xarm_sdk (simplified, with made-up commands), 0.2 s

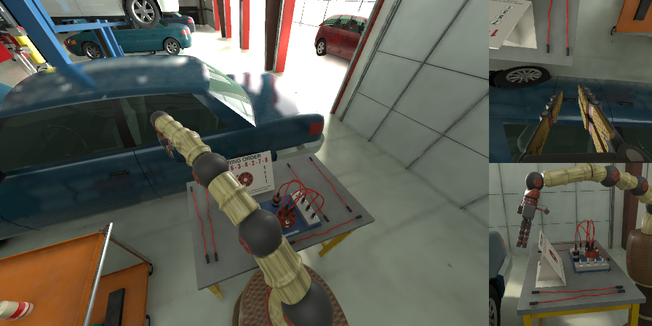R 878 326 351, 30 3 -95, -13 99 -1, 36. Base. Camera 60 171 1009, 66 -23 -72, -32 -95 1
arm.set_servo_cartesian([877.7, 326.4, 351.5, -179.7, 17.3, -172.3])
arm.set_gripper_position(229)
base.move(0.0, 0.0, 0.0)

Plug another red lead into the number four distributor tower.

arm.set_servo_cartesian([877.0, 323.5, 314.8, -179.6, 17.3, -172.8])
base.move(0.0, 0.1, 0.0)
